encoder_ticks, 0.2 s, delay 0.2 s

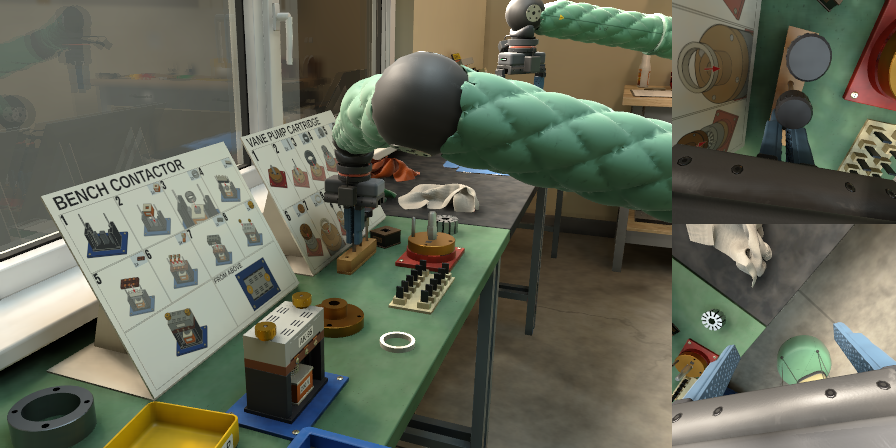R joints 117 48 -98 100 -70 98 -108, 756 -247 281, 0 1 -100, -32 -95 0, 110. L joints 114 43 -120 95 106 -76 -28, 837 273 60, 0 0 -100, -95 -30 0, 6. Torso joints 464. Camera 51 1210 474, 63 -71 -30, -75 -66 -1
3382,2593,932,3191,1252,3166,816,110,3349,2542,678,3129,3257,1188,1733,6,464

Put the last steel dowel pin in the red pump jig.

3383,2593,933,3191,1252,3167,816,110,3373,2543,691,3129,3274,1158,1731,0,464
